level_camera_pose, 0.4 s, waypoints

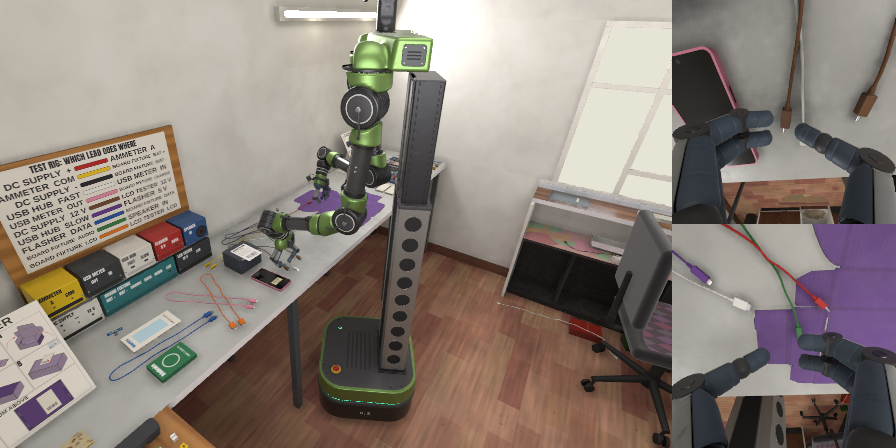R -59 832 1654, 4 100 3, 46 -4 89, 27, tips 0 -22 129, 12 22 131, -12 22 131. L -199 929 1248, -1 100 -4, 73 4 68, 21, tips 0 19 130, 12 -19 130, -12 -19 131. Base. Camera 1757, 1 50 86, 100 -2 0
R485708663504600503546496589027t500500500i500500500m500500500 L450732562499600496573504568021t500500500i500500500m500500500 B500500500

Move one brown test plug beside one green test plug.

R485708663504600503545495589027i500500499m500501500 L450740562499600496574504567021 B500500501
